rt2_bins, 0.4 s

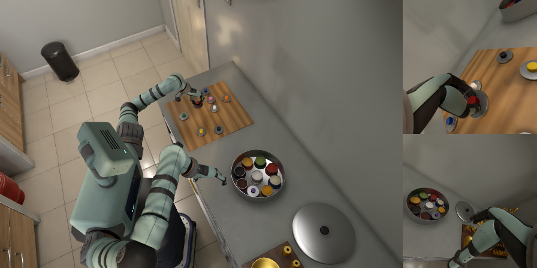R 404 21 368, 0 0 -100, 100 0 0, 81, tips 13 -10 103, 18 89 104, 3 90 105. L 280 611 90, 0 0 -100, -98 -21 0, 14, tips 13 -26 104, 18 -53 105, 3 -53 105. Base. Camera 489 -365 1232, -12 55 -82, 99 8 -9

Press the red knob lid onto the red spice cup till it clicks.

0 128 128 128 128 128 128 0 128 128 128 128 128 128 128 128 128 180 80 145 129 129 113 255 128 125 127 128 130 128 129 129 128 128 128 128
